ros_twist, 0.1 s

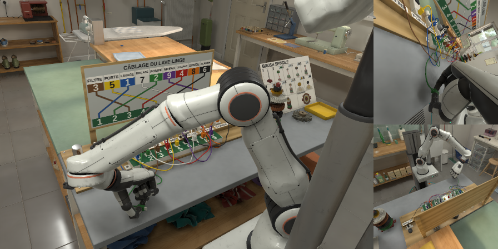R 379 275 26, -32 -26 -91, 62 -78 0, 0, tips 25 50 154, 26 78 157, 9 64 90, -14 61 79, -32 59 73. Base. Camera -200 540 727, 70 -50 -51, -55 -83 6

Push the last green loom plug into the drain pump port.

twist: {linear: {x: -0.010, y: -0.077, z: -0.011}, angular: {x: -0.05, y: -0.06, z: 1.19}}
gripper: {position: 0.001}
thumb: {thumb_x: 0.000, thumb_y: 0.000, thumb_z: 0.000}
index: {index_x: 0.000, index_y: 0.000, index_z: 0.000}
middle: {middle_x: 0.000, middle_y: 0.000, middle_z: 0.000}
ring: {ring_x: 0.000, ring_y: 0.000, ring_z: 0.000}
little: {little_x: 0.000, little_y: 0.000, little_z: 0.000}
cmd_vel: {linear: {x: 0.000, y: 0.000}, angular: {z: 0.00}}
